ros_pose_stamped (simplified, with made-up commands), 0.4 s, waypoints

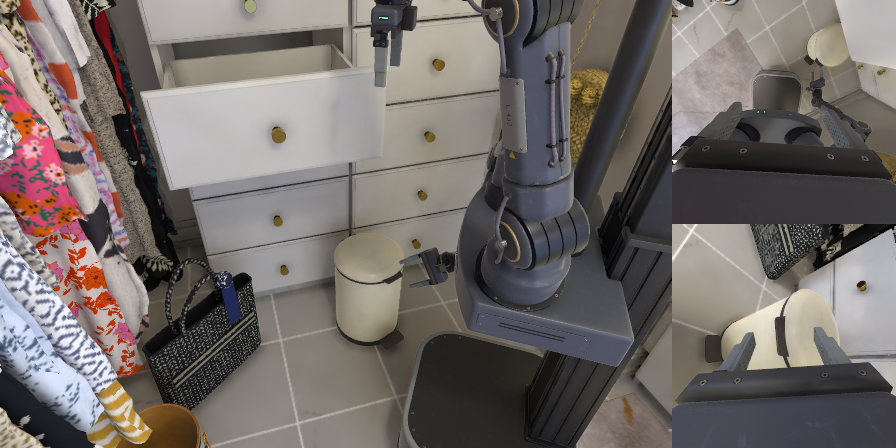R 319 -282 429, 84 9 -53, 52 -39 76, 78. L 372 -45 1196, 0 0 -100, 0 -100 0, 110. Camera 180 801 1493, 27 -74 -62, -94 -33 -2
right_pose: {position: {x: 0.3187, y: -0.2818, z: 0.4293}, orientation: {x: 0.719, y: 0.499, z: 0.424, w: 0.234}}
right_gripper: {position: 0.0783}
left_pose: {position: {x: 0.3724, y: -0.0451, z: 1.1958}, orientation: {x: -1.000, y: 0.000, z: 0.001, w: 0.001}}
left_gripper: {position: 0.1100}

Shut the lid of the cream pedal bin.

right_pose: {position: {x: 0.3126, y: -0.2788, z: 0.4350}, orientation: {x: 0.718, y: 0.499, z: 0.425, w: 0.234}}
left_pose: {position: {x: 0.3728, y: -0.0451, z: 1.1958}, orientation: {x: -1.000, y: 0.000, z: 0.000, w: 0.000}}
